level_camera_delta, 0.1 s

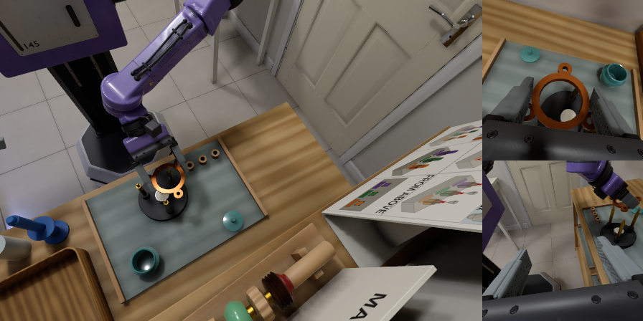R -455 518 283, 81 40 44, 50 -5 -87, 94. L -105 610 217, 44 65 -62, -82 0 -57, 80. Camera 781, 11 91 40, 99 -12 0

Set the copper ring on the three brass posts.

R500500500 L470504488500507500490
